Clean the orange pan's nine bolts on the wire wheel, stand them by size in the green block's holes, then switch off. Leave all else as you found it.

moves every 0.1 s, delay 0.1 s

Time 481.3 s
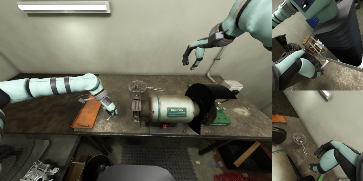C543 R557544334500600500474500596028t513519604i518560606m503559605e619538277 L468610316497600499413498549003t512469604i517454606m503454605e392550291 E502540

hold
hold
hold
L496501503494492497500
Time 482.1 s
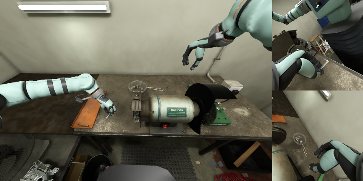C543 R556544334500600500474500596028t513519604i518560606m503559605e619538277 L465609319506598483405511530003t512469604i517454606m504453605e390553289 E502540

R486502499500499500500e489496511 L495492507482484494500e493519492
R473502499500498500500e483493517 L497491507482485493500e495531491
R461501498500497500500e475490523 L498489506481486492500e498541490
R451501498500496500500 L498490505480486492500e501544489
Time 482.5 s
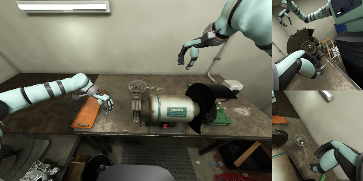C543 R550544334500600500472500596028t513519604i518560606m503559605e615537282 L463605322522589461403524501003t512469604i517454606m503453605e387562285 E502540

R445502499500495500500 L498490505480486492500e504540490
R443502499500495500500 L499490506480486492500e506534490
R442502498501495501500 L499490505480486492500e506529490
R442502498501495501500 L499490504480486492500e504523490
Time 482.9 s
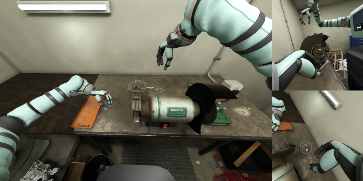C543 R526544334501600499466501594028t513519604i518560606m503559605e599534294 L463599324542570443409532472003t512469604i517454606m503453605e389581280 E502540

R443502498500495501500 L499490504480486492500e502518490
R445503498500495501500 L499490505480486492500e501517489
R447504498501496501500 L499490504481486493500e502517488
R453508497501497501500 L500490503481487493500e503518486
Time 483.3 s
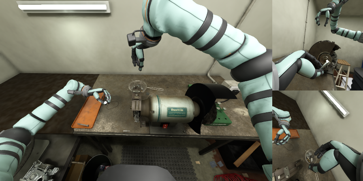C543 R501545334501600499459501591028t513519604i518560606m503559605e579532302 L462594326563545436422528444003t512469604i517454606m503453605e391592275 E502540

R460512495 L500489503480487492500e503517485
R466516495 L500489503480486492500e503518484
R470517495500501501500 L500490503481486492500e503516483
R471518494500502501500 L500491503482487493500e499510485
